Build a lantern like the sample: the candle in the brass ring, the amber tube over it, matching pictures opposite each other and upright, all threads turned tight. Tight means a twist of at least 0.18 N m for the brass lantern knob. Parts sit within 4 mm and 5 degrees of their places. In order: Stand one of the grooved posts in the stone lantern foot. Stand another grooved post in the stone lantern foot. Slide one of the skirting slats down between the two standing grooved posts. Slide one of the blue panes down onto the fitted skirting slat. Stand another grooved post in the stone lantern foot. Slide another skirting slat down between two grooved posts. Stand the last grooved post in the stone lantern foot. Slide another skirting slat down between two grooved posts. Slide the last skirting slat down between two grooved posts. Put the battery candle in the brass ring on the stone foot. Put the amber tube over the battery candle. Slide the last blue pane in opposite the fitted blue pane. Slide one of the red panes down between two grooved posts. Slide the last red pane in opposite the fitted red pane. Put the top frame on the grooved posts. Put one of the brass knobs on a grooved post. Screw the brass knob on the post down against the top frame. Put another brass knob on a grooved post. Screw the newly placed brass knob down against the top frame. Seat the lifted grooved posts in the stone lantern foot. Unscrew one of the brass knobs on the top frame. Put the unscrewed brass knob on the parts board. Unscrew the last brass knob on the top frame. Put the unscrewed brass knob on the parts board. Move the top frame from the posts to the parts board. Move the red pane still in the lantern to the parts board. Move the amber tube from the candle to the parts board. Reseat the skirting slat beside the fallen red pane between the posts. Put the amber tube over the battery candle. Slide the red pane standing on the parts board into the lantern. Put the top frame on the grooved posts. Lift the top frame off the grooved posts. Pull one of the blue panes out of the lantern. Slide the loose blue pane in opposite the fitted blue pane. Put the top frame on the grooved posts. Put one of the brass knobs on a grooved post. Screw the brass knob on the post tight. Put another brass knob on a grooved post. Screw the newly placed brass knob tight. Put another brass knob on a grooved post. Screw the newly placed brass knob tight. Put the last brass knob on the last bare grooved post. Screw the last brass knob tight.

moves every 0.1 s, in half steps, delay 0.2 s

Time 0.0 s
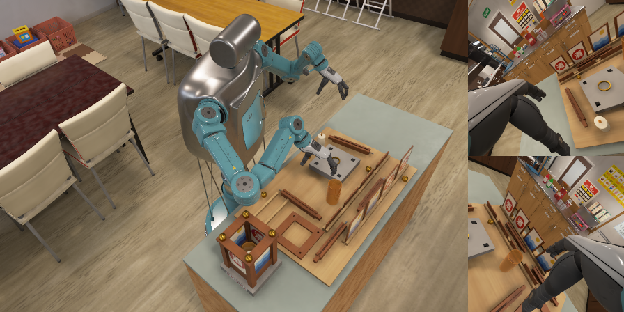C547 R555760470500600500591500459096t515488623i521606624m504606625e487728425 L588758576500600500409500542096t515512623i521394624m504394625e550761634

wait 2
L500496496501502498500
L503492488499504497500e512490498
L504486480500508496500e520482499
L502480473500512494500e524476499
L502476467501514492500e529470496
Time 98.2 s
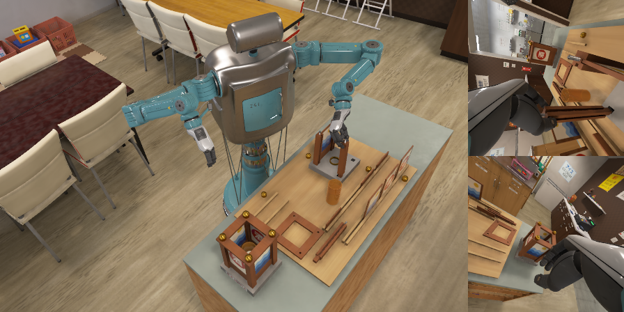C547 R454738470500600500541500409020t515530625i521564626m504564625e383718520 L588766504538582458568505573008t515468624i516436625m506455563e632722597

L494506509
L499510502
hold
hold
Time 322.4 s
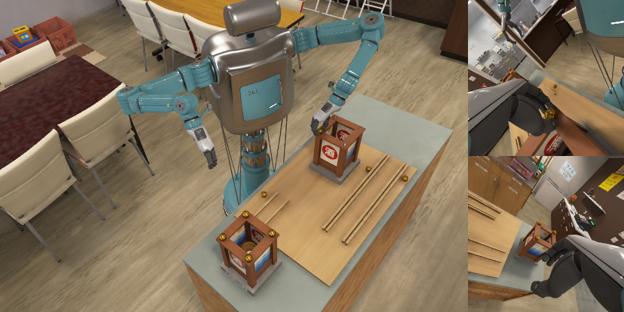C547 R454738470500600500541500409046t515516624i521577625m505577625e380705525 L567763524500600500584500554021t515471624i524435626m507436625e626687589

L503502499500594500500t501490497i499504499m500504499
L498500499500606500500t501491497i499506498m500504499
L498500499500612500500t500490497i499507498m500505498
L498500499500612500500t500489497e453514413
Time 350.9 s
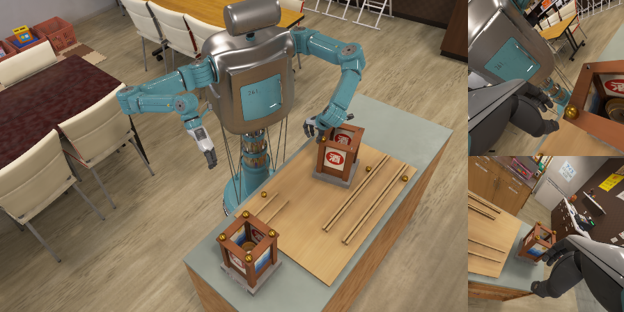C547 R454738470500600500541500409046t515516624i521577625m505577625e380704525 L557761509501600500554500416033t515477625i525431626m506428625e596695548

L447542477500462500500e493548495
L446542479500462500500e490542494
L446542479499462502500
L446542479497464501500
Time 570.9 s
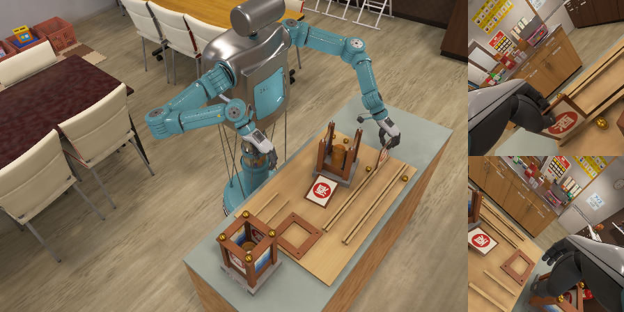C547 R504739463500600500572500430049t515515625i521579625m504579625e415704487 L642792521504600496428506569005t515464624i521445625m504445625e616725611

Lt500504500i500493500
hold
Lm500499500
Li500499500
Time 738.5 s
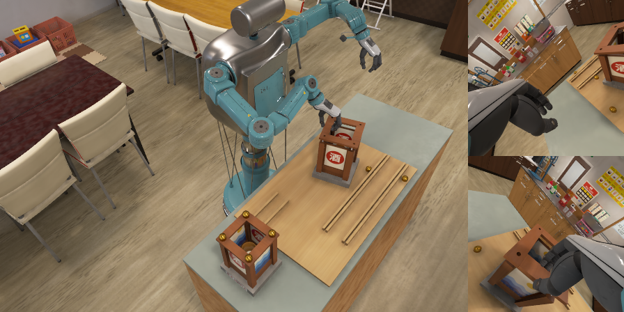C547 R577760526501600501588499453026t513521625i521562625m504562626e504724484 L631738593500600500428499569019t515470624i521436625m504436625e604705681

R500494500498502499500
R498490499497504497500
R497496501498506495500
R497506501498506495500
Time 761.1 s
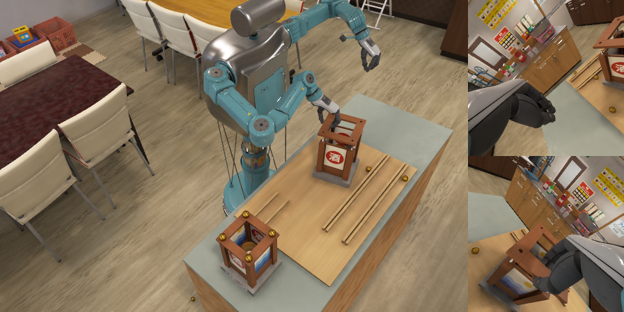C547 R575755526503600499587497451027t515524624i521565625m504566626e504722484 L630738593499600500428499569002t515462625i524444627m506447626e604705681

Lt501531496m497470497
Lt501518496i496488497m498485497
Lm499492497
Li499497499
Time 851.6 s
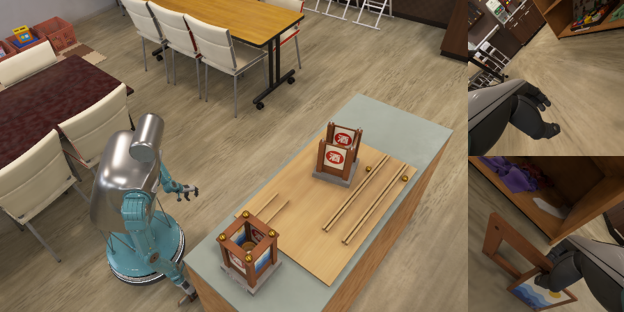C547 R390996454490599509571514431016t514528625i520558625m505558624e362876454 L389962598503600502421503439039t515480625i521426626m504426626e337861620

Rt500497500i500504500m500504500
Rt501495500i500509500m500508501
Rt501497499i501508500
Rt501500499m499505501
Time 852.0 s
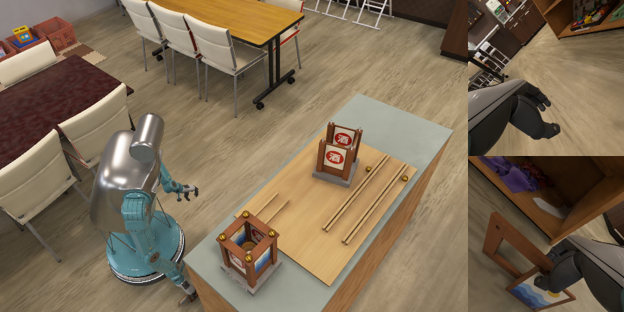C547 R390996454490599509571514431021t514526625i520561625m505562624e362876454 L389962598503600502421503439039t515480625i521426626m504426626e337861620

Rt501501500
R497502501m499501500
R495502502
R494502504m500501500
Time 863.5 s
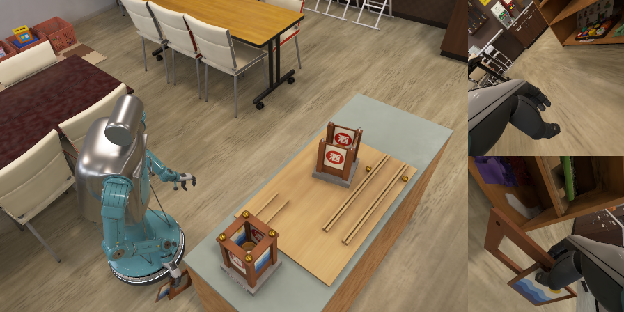C547 R377941447467591474570505429014t515533624i521561625m504562625e332844446 L390933598504600502421504439039t515480625i521426626m504426626e323837612

R500458500e491462505 L500460500e488464491
R500460500e493462506 L500460500e490464492
R500460500e493462508 L500460500e490464492
R499460502e493462508 L500460500e491464490
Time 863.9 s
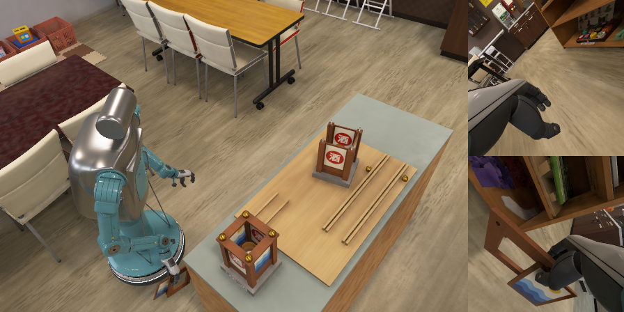C547 R376932447467591474570505429014t515533624i521561625m504562625e330836448 L389925598503600502421504439039t515480625i521426626m504426626e320830611

R500456500e491460505 L500458500e488462491
R500456500e491460505 L500458500e488462491
R500458500e493460506 L500460500e490462492
R499460502e495460507 L500460500e491462490
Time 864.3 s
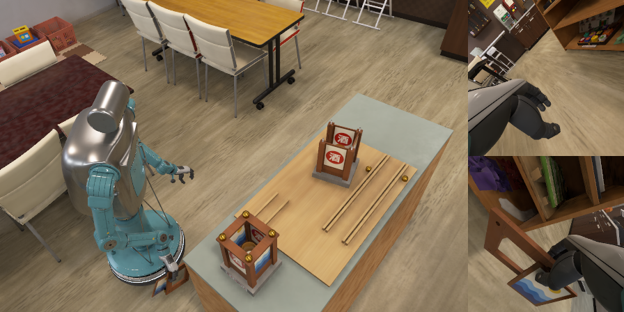C547 R376924447467591474570505429014t515533624i521561625m504562625e329828449 L389916598504600502421504439039t515480625i521426626m504426626e318822609

R500456500e493460506 L500456500e490462492
R498458499e491460505 L497458501e490462492
R498456499e491460505 L497458501e490462492
R500458500e493460506 L500460500e493462491
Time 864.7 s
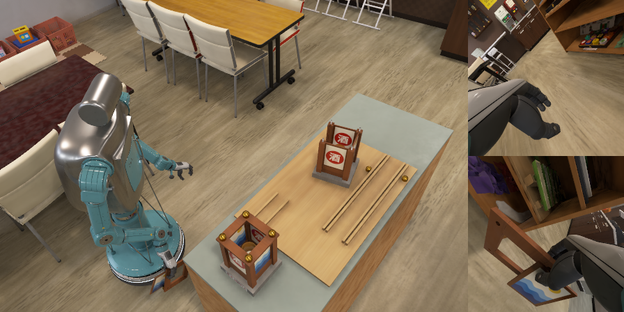C547 R376915447467591474570505429014t515533624i521561625m504562625e328819451 L389907598503600502421504439039t515480625i521426626m504426626e316814607

R502458501e495460507 L500458500e493462491
R500458500e495460507 L500458500e491462490
R499456502e493460506 L500458500e491462490
R499460502e495460507 L500462500e494464489
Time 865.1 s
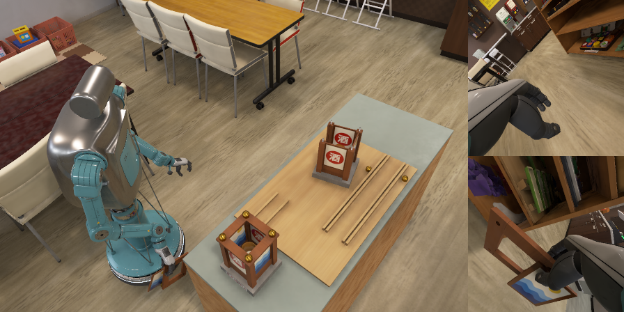C547 R376906447467591474570505429014t515533624i521561625m504562625e326811452 L389898598503600502421504439039t515480625i521426626m504426626e314806605

R500460500e495460507 L498460499e494462489
R500456500e495460507 L498458499e491462490
R498458499e495460507 L500460500e494462489
R498460499e494460509 L500460500e494462489
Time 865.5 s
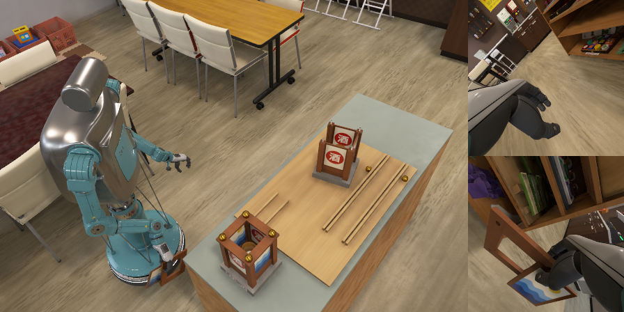C547 R376897447467591474570505429014t515533624i521561625m504562625e325802453 L389889598503600502421504439039t515480625i521426626m504426626e313798603

R500458500501500503500e494460509 L500460500e494462489
R500458500e495460507 L498460499e492462486
R500460500e495460507 L499460502e493462484
R497462501e498460510 L500462500e496464483
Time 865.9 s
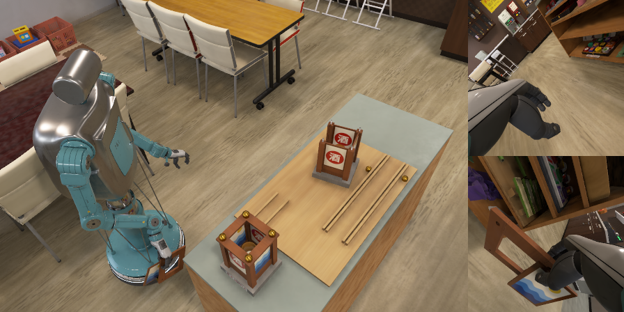C547 R376889447467591474570505429014t515533624i521561625m504562625e324794455 L389882598503600502421504439039t515480625i521426626m504426626e311790600

R497468501e504460512 L498470499499500502500e501464481
R500476500e505466510 L500476500e501470481
R502482501e501480509 L500484500e498482482
R500490500e497492507 L500490500e495492485
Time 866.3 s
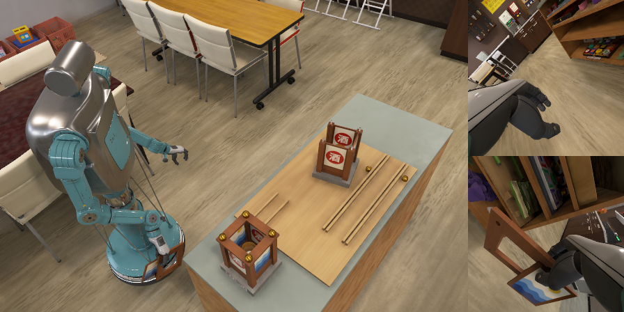C547 R375880447466591475570506429014t515533624i521561625m504562625e324785457 L389873598503600502421503439039t515480625i521426626m504426626e311782597

L498496499e495498490
hold
hold
hold
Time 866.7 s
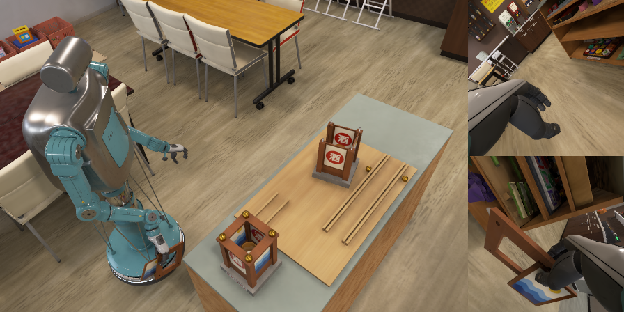C547 R375878447466591475570506429014t515533624i521561625m504562625e324782459 L389871598503600502420503439039t515480625i521426626m504426626e310779594

hold
R517468505501496498500e492498477 L511466504t500495500i500504500m500503500e494494526
R536438508501492496500e488494454 L524430510t501495499i500504499m500502499
R545420511503488497500e490492449 L532406512499502502500t501490498i500507499m500504499
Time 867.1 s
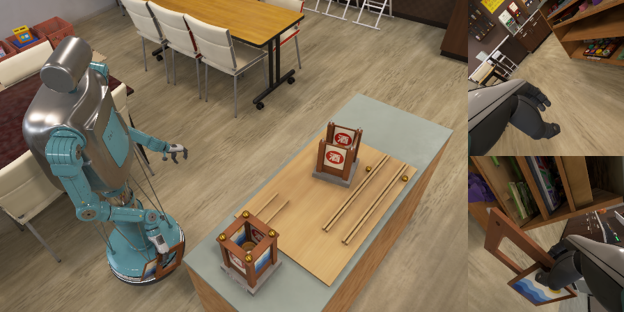C547 R376878447466591475570506429014t515533624i521561625m504562625e324782459 L389870598502600502421503439039t515480625i521426626m504426626e310779594

R549414513503488497500e492494460 L534398513t500497499i500502499m500501499
R551410513504488495500e492494476 L535394514t500494499i500504499m500502499
R551408513502488494500e494496489 L535396514t500503501i500499501m500501501
R552408514502486494500 L535394514499502502500t500499500i500501500m500501500
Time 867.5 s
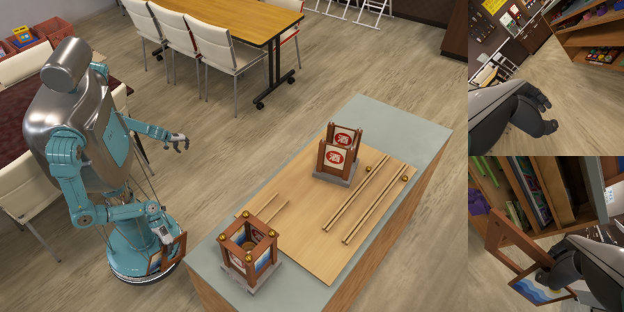C547 R386861449471592474576505435014t515533624i521561625m504562625e322781449 L395850601502600501420502440027t515473624i521432625m504429625e308777602

R553408512504486495500 L535396514t500504501i500498501m500501501
R553408512504488495500 L537394515
R553410512502488494500 L535394514e540498529
R553408512502488494500 L535394514499502502500i500499500
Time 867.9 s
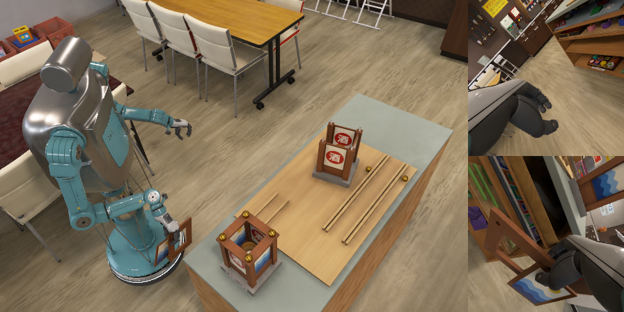C547 R397841452478594474582504443014t515533624i521561625m504562625e322780447 L403827603501600501420501441028t515474624i521432625m504431625e311776609

R553408512504488495500 L535396514
R553410512504488495500 L534394511499504502500
R551410513504486495500e552498493 L531394510500504500500e571492526
R551408513504484495500e558496490 L531392510500506500500e576482536
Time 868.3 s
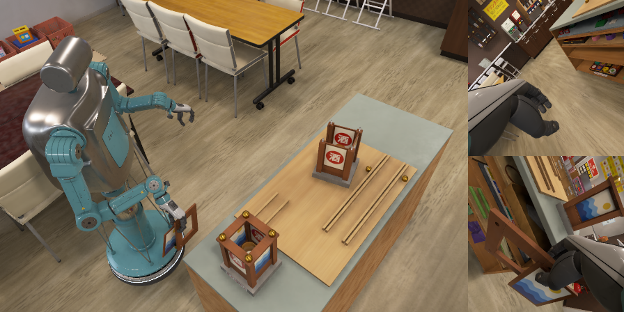C547 R409822455484595475587502451014t515533624i521561625m504562625e329781445 L410805606500600500419501442030t515475625i521431626m504431626e321776614

R550408515503482497500 L529392509500508500500e582478532
R549408517503480497500 L528392507500508500500e586476523
R547408516505476498500 L528392507499510502500
R547406516507472498500 L528392505500512500500e589438552
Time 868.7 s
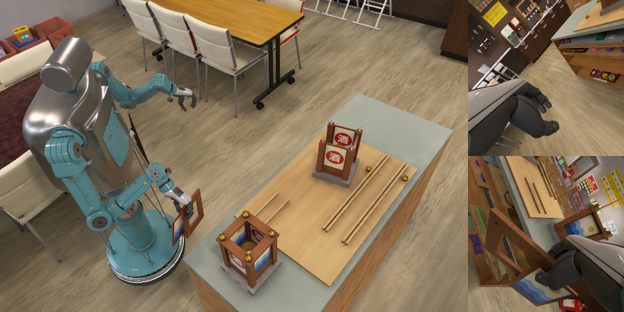C547 R418805457489596476592501460014t515533624i521561625m504562625e340780444 L416785608501600500416501445030t515475625i521431626m504431626e337772620

R547406518507470498500 L528392505500512500500e575390598
R545406522506468496500 L526392506500510500500e563366602
R543408521508468497500e576464491 L523394507497510501500e552372574
R538418517507472498500e571462489 L521406506497508501500e540398546
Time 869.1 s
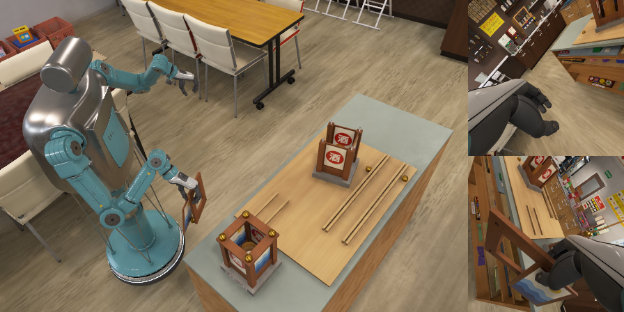C547 R430783462496598479598500482014t515533624i521561625m504562625e355777444 L422758609500600501412501453030t515476625i521431626m504431626e355759632

R532432511504476500500 L519422505498506499500e530422527
R519460507 L512454503498504499500e516456513
L504484501
hold
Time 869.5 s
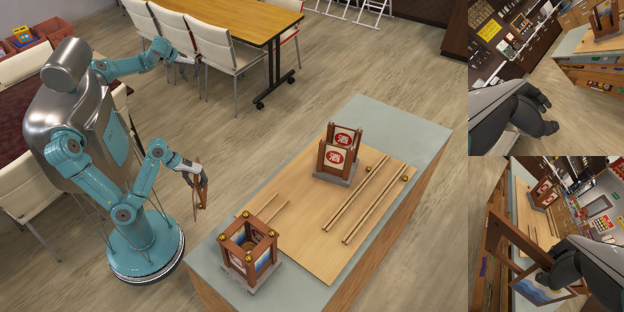C547 R438767465501598482600500502014t515533624i521561625m504562625e370769442 L427740610500600500409500458030t515475625i521431626m504431626e364736643

Rt503522491i499483493
Rt503522492
R500500500500498500500 L500500500
hold
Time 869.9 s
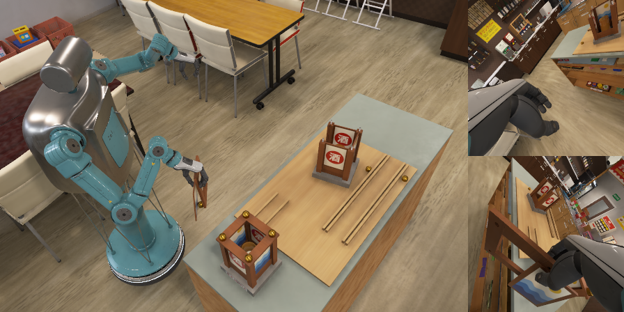C547 R438767465501598482600500502014t516533624i521561625m504562625e371768443 L427739610500600500409500459030t515475625i521431626m504431626e365734644

Rt502523491
B501501499
B502502498
R499498502 B503503497
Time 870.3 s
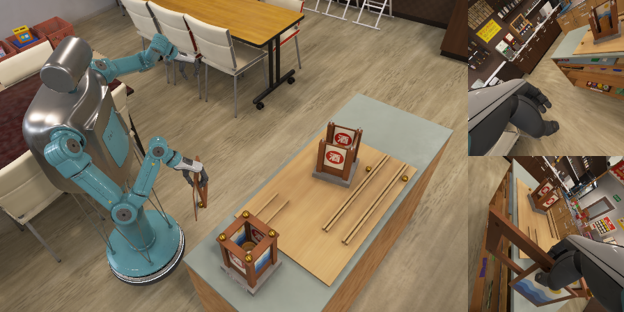C547 R438767465501598482600500503014t516533624i521561625m504562624e371769443 L427739610500600500409500459030t515475625i521431626m504431626e365734644

B504504497
B505505496
B506505495
B507506494
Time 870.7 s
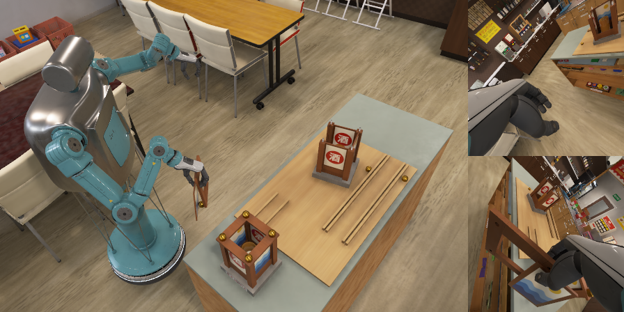C547 R438767466500598482600500502014t516533624i521561625m504562624e372769443 L429739611500600500409500459030t515475625i521431626m504431626e367734645

B507507494
B507507494
B507507494
B508507493
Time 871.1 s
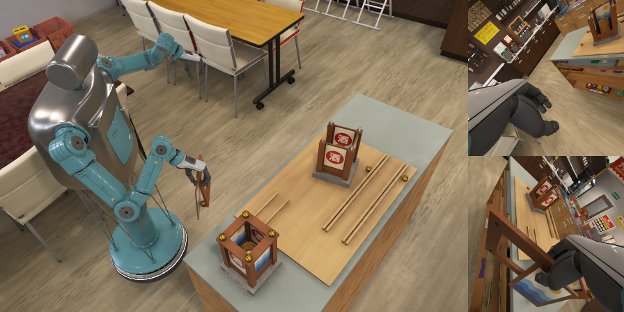C547 R440767467500598482600500500014t516533624i521561625m504562624e373769445 L434739612500600500408500461030t515475625i521431626m504431626e372734647

B508506493
B507506494
B506506495
B505505495
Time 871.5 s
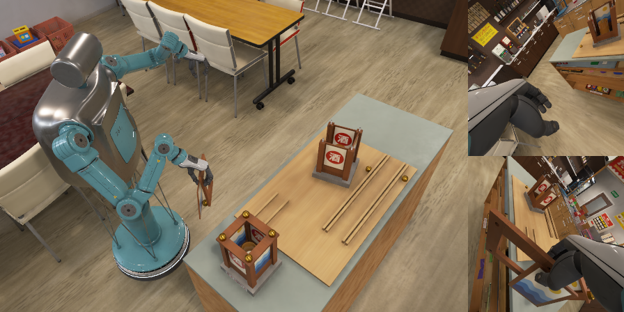C547 R443767467500598482600500498014t516533624i521561625m504562624e375769447 L439739612500600500407500463030t515475625i521431626m504431626e378734648

B505505496
B504504497
B503503498
B502502498
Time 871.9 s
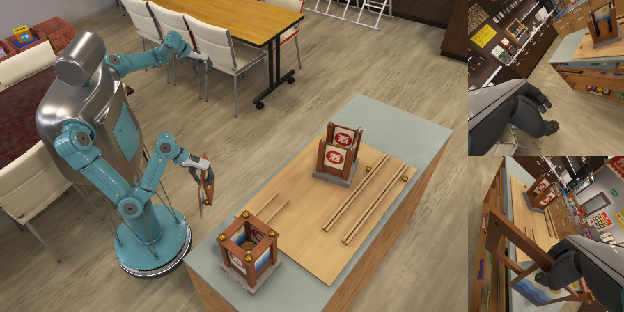C547 R444767468500598482600500497014t516533624i521561625m504562624e376769449 L442739613500600500407500464030t515475625i521431626m504431626e382734650

hold
hold
B501501499
B503502498
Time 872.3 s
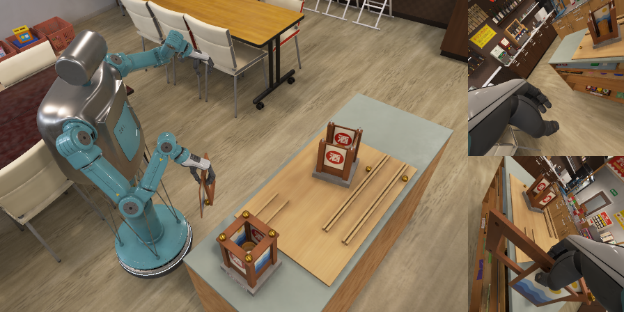C547 R445767468499598482600500496014t516533624i521561625m504562624e377769450 L443739613500600500406500465030t515475625i521431626m504431626e384734651

B504503497
B505504496
B505505495
B506506495
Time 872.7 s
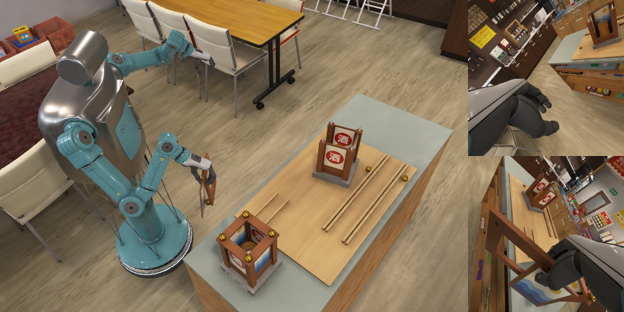C547 R445767468499598482600500496014t516533624i521561625m504562624e377769450 L445739613500600500406500465030t515475625i521431626m504431626e385734651

B507507494
B507507494
B507507494
B508507494
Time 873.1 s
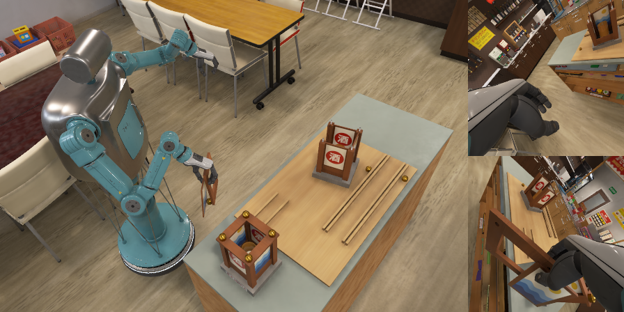C547 R447766469499598482600500494014t516533624i521561625m504562624e379769452 L449739614500600500406500467030t515475625i521431626m504431626e390734653

B508506494
B507506494
B506506494
B506506495
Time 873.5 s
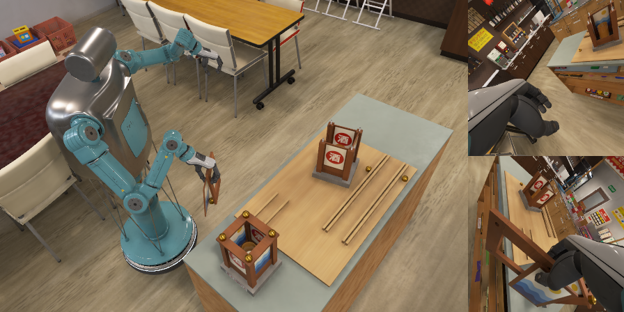C547 R450767469499598482600500492014t516533624i521561625m504562624e381769454 L454739615500600500405500469030t515475625i521431626m504431626e396734654

B505505496
B504504496
B503503497
hold
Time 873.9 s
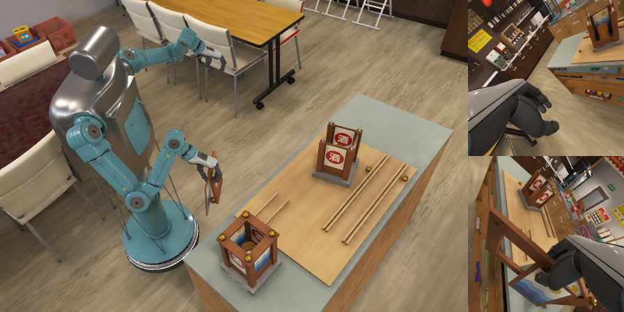C547 R451767470498598482600500491014t516533624i521561625m504562624e382769455 L458739615500600500405500470030t515475625i521431626m504431626e401734656

B501501499
hold
B501501499
B503502498
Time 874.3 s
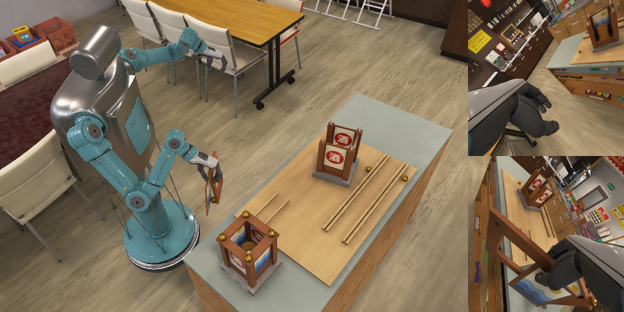C547 R451766470498598482599500490014t516533624i521561625m504562624e383769456 L459739615500600500404500471030t515475625i521431626m504431626e402734656

B504503497
B505504496
B505505495
B506506495
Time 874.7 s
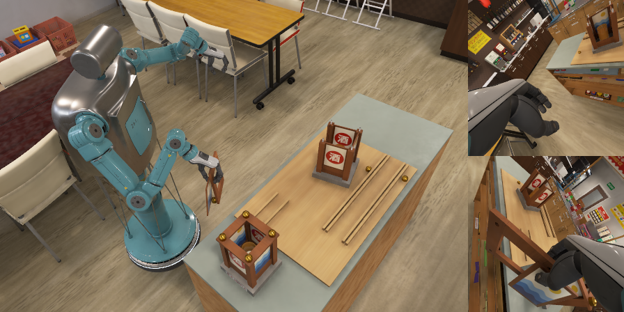C547 R452766470498598482599500489014t516533624i521561625m504562624e383768456 L461739615500600500404500471030t515475625i521431626m504431626e404734656

B507507495
B507507494
B507507493
B507506493
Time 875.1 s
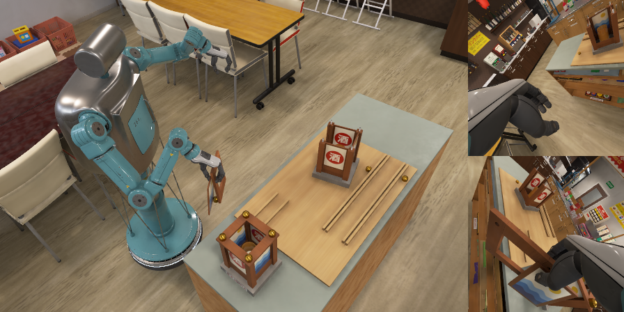C547 R454766471498598482599500488014t516533624i521561625m504562624e385769458 L465739615500600500404500473030t515475625i521431626m504431626e409734658

B507506494
B507507494
B507507495
B506505495
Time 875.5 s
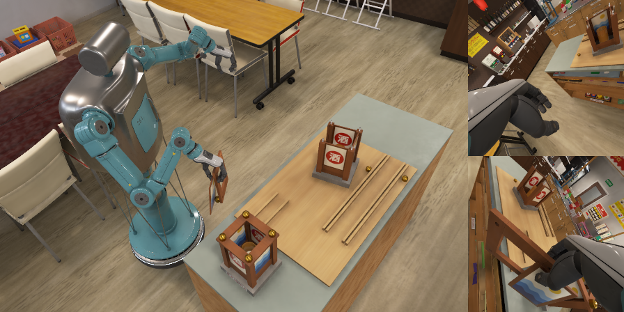C547 R456767471498598482599500486014t516533624i521561625m504562624e387769459 L470739615500600500403500475030t515475625i521431626m504431626e414734659

B505504496
B504504496
B503503497
B502502498
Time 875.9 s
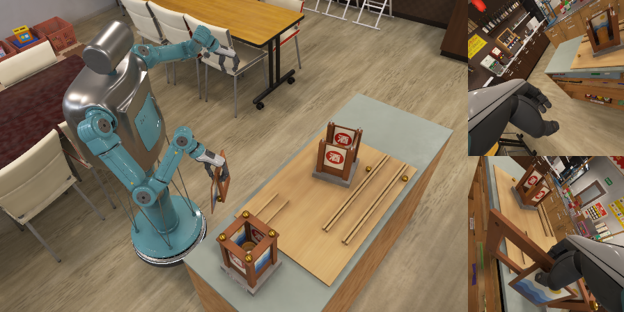C547 R458767471497598482599500484014t516533624i521561625m504562624e388769461 L474739615500600500403500476030t515475625i521431626m504431626e419734660

hold
B501501500
B502501499
B503502498
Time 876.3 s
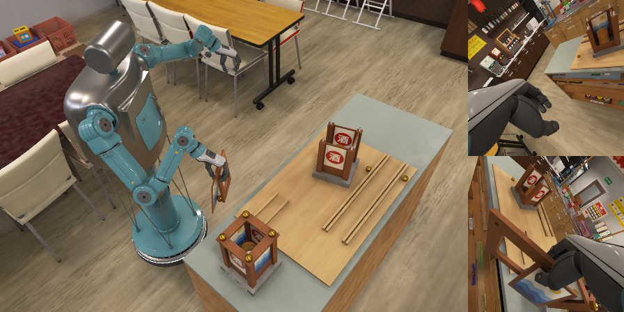C547 R458767471497598482599500484014t516533624i521561625m504562624e389769462 L475739616500600500403500477030t515475625i521431626m504431626e421734660

B503503497
B504504496
B505505495
B506506495
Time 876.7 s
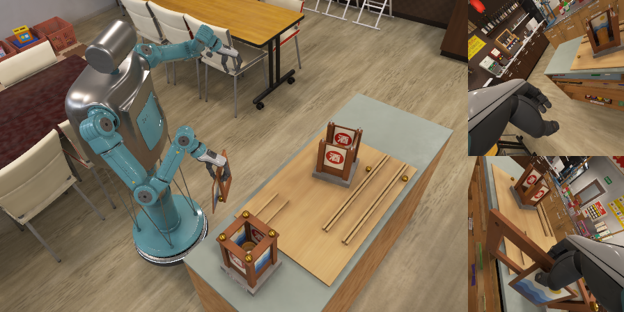C547 R459767471497598482599500483014t516533624i521561625m504562624e390769462 L477739615500600500403500477030t515475625i521431626m504431626e423734661

B507507494
B508507494
B508507494
B507506494
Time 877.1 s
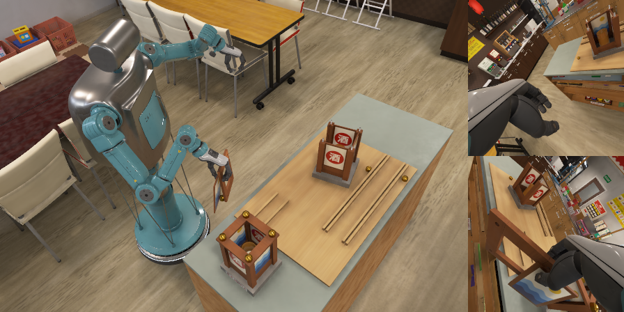C547 R461767472497598482598500481014t516533624i521561625m504562624e391769463 L481739616500600500402500479030t515475625i521431626m504431626e427734661

B507506494
B507507494
B506507494
B506505495
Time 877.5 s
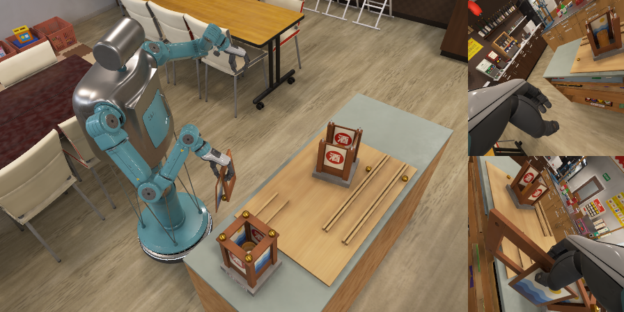C547 R463766472496598482598500480014t516533624i521561625m504562624e393769465 L486739615500600500402500481030t515475625i521431626m504431626e433734662

B505504496
B504504496
B503503497
B503502498
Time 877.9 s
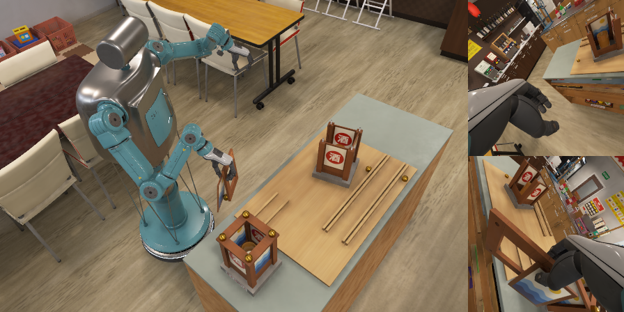C547 R465767472496598482598500478014t516533624i521561625m504562624e395769466 L490739615500600500402500482030t515475625i521431626m504431626e438734663

hold
hold
B501501499
B502503498
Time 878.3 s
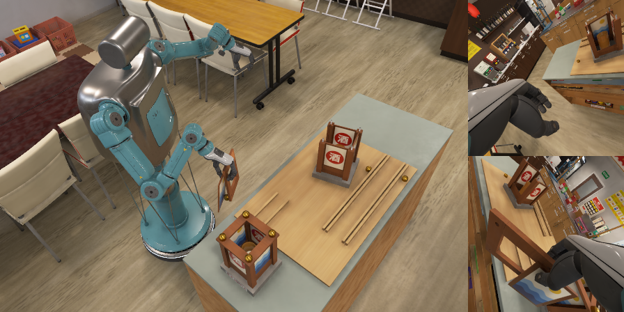C547 R466767472496598482597500478014t516533624i521561625m504562624e396769467 L492739615500600500402500483030t515475625i521431626m504431626e440734663

B503504497
B504504496
Rt501523491 B506505495
B506506495
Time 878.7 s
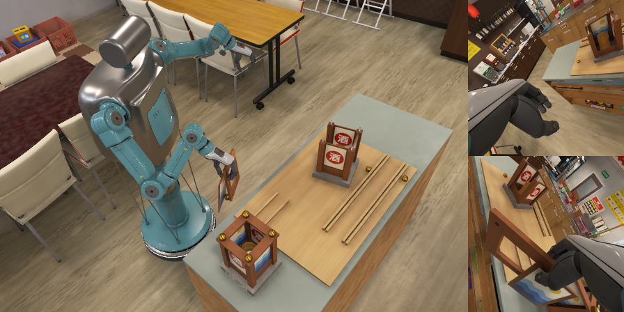C547 R466767473496598482597500477014t516533624i521561625m504562624e396769468 L493739615500600500401500483030t515475625i521431626m504431626e442734664

B507506495
Rt502523491 B507506494
B507507493
B507507493
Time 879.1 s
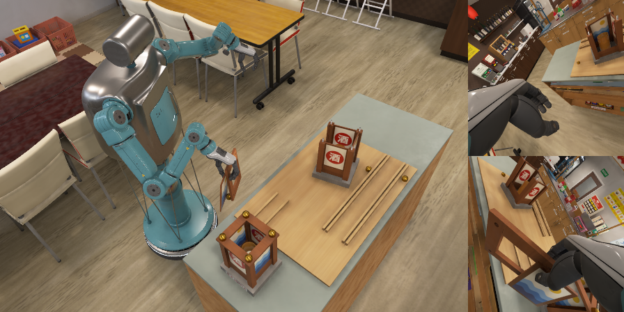C547 R468766473496598482597500475014t515533624i521561625m504562624e398769469 L497739615500600500401500485030t515475625i521431626m504431626e446734664

B508507494
B507506495
B506506495
B506506495
